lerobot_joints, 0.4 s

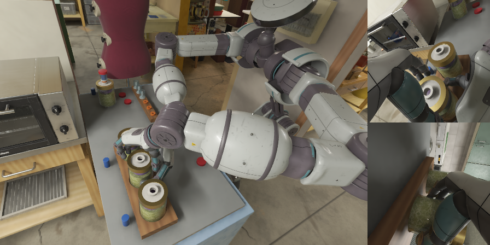R joints 118 6 -104 95 -164 37 -168, 752 351 76, 86 18 -48, -20 98 0, 79, tips 21 8 153, 33 108 154, 9 107 154. L joints 133 68 -102 99 103 -53 -13, 758 352 148, -1 0 -100, -75 67 1, 97, tips 22 1 154, 34 -116 155, 9 -116 155. Torso joints 396. Camera 784 772 673, -27 -71 -64, -96 27 11
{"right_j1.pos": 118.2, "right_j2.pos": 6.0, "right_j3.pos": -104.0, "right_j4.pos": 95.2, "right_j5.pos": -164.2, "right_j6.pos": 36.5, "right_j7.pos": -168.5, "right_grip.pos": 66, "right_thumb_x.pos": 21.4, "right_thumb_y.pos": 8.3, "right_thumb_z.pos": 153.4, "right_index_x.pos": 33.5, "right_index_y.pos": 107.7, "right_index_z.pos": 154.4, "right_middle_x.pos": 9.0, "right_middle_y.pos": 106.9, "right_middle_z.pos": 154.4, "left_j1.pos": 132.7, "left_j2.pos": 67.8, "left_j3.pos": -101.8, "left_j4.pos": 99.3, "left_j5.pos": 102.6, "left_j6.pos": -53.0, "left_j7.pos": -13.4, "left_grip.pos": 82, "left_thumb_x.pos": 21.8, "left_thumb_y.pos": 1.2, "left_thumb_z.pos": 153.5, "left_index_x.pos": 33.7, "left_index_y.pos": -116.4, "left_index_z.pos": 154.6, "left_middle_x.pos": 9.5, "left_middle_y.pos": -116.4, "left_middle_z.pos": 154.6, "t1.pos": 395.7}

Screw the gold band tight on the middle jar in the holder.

{"right_j1.pos": 118.3, "right_j2.pos": 6.1, "right_j3.pos": -104.0, "right_j4.pos": 95.3, "right_j5.pos": -164.2, "right_j6.pos": 36.6, "right_j7.pos": -168.5, "right_grip.pos": 54, "right_thumb_x.pos": 23.0, "right_thumb_y.pos": 38.3, "right_thumb_z.pos": 150.4, "right_index_x.pos": 32.4, "right_index_y.pos": 92.5, "right_index_z.pos": 153.7, "right_middle_x.pos": 8.3, "right_middle_y.pos": 91.8, "right_middle_z.pos": 152.4, "left_j1.pos": 136.5, "left_j2.pos": 68.4, "left_j3.pos": -105.8, "left_j4.pos": 108.5, "left_j5.pos": 74.6, "left_j6.pos": -55.9, "left_j7.pos": 35.7, "left_grip.pos": 82, "left_thumb_x.pos": 21.8, "left_thumb_y.pos": 1.0, "left_thumb_z.pos": 153.6, "left_index_x.pos": 33.7, "left_index_y.pos": -116.6, "left_index_z.pos": 154.6, "left_middle_x.pos": 9.5, "left_middle_y.pos": -116.4, "left_middle_z.pos": 154.5, "t1.pos": 395.3}
